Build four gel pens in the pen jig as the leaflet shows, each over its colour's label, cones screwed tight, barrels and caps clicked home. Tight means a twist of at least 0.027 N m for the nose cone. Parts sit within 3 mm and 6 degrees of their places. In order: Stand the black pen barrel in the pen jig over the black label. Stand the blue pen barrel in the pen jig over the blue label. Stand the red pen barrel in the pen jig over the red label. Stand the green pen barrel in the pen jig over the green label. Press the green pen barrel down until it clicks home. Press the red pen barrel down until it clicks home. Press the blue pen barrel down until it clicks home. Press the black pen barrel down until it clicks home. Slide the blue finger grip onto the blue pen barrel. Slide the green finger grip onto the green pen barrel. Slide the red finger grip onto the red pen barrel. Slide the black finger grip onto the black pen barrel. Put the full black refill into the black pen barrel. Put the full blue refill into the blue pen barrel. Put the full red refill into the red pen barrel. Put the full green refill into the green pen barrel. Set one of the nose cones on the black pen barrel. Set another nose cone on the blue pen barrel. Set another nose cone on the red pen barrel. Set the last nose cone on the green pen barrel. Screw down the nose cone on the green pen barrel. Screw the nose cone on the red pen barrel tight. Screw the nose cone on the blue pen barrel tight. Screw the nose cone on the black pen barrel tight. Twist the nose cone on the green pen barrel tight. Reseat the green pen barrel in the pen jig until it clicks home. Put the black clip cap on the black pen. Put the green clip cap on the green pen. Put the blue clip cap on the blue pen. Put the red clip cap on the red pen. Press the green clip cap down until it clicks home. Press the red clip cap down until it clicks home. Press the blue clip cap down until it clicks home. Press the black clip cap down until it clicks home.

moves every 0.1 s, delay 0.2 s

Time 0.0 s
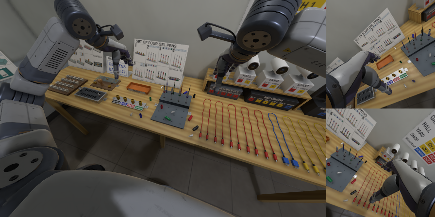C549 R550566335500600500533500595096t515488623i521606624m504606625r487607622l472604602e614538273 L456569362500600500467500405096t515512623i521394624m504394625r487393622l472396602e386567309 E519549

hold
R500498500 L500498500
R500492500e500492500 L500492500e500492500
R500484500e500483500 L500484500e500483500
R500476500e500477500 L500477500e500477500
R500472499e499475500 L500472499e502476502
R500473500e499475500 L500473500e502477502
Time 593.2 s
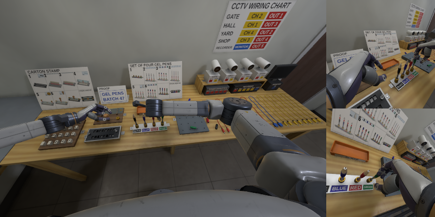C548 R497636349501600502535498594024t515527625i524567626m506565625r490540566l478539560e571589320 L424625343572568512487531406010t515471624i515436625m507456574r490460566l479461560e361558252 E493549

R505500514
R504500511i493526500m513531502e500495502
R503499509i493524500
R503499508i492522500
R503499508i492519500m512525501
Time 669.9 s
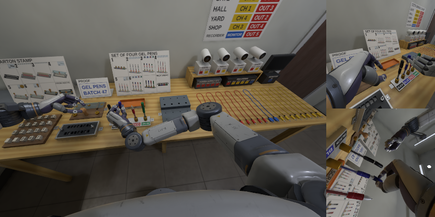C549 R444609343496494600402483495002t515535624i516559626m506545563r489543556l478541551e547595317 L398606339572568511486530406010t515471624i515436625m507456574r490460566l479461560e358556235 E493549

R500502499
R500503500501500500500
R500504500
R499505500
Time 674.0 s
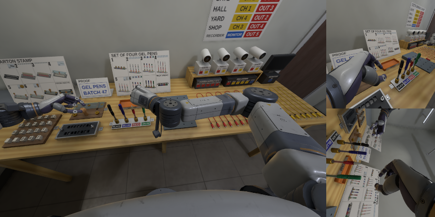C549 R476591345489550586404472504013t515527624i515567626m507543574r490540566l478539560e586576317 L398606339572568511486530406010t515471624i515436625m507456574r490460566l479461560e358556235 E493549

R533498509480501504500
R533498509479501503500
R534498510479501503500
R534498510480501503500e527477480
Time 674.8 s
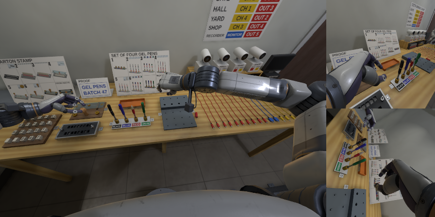C549 R505591351483588544408470525013t515527624i515567626m507543574r490540566l478539560e615558300 L398605339572568511487530406010t515471624i515436625m507456574r490460566l479461560e358556235 E493549

R533500510479502502500
R533499509479502502500
R533500509479501502500
R533500510479501502500
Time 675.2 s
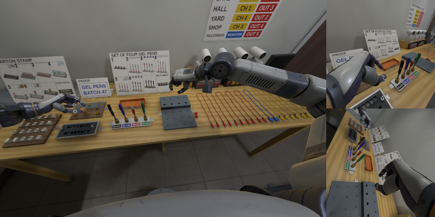C549 R517590354481596521409474534013t515527624i515567626m507543574r490540566l478539560e619557296 L398605339572568511486530406010t515471624i515436625m507456574r490460566l479461560e358556235 E493549

R532501510480501501500
R531503509480502501500
R530507508480502501500
R531515509481501501500e495503506
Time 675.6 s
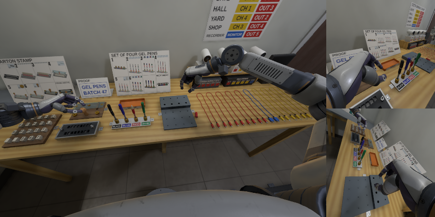C549 R532591357478597490411484542013t515527624i515567626m507543574r490540566l478539560e620559295 L398605339572568511486530406010t515471624i515436625m507456574r490460566l479461560e358556235 E493549

R531523509484501500500
R529536508489501500500
R526547506493500500500
R524553505495500499500
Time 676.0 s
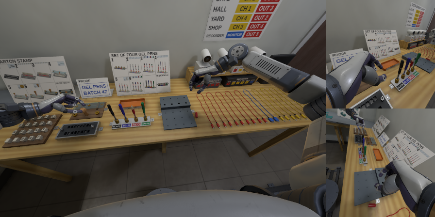C549 R543596360476592469412493546013t515527624i515567626m507543574r490540566l478539560e619560296 L398606339572568511486530406010t515471624i515436625m507456574r490460566l479461560e358556235 E493549

R522554505495500499500e495517503
R521554505495500500500e492518506
R520551505495500500500e490518507
R516542504496501500500
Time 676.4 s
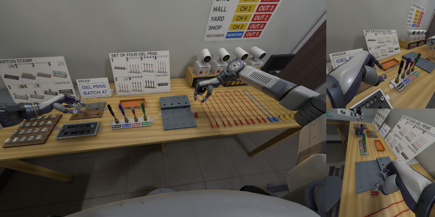C549 R554619362476588460412498547013t515527624i515567626m507543574r490540566l478539560e617570297 L398606339572568511486530406010t515471624i515436625m507456574r490460566l479461560e358556235 E493549

R511529503
R506515502499500499500
hold
hold
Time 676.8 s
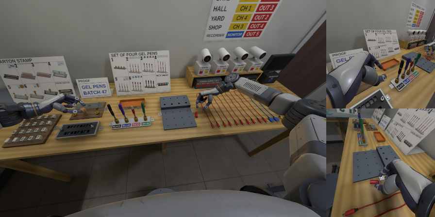C549 R560633363475586456412499548013t515527624i515567626m507543574r490540566l478539560e614574299 L398605339572568511486530406010t515471624i515436625m507456574r490460566l479461560e358556234 E493549

hold
hold
hold
hold
R491508496
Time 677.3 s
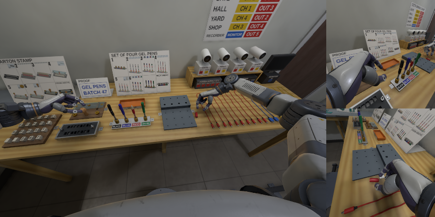C549 R560634363476586455412500548013t515527624i515567626m507543574r490540566l478539560e613575299 L398605339572568511486530406010t515471624i515436625m507456574r490460566l479461560e358556235 E493549

R484516493500501500500
R486522494
R495522498
R499519500
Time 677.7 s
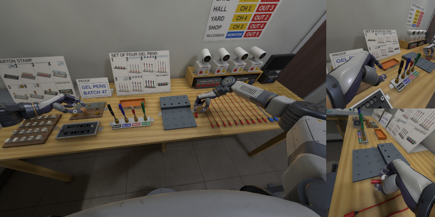C549 R556638361476586455412500548013t515527624i515567626m507543574r490540566l478539560e613576299 L398605339572568511486530406010t515471624i515436625m507456574r490460566l479461560e358556235 E493549

R500514500
R500507500
R500503500
hold
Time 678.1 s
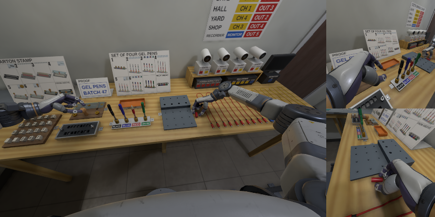C549 R556645361475586455412500548013t515527624i515567626m507543574r490540566l478539560e612580300 L398605339572568511486530406010t515471624i515436625m507456574r490460566l479461560e358556235 E493549

hold
Rt500504501i500495500
hold
R501502499500500500500t499505500i500494500
Rt499507499i500494500
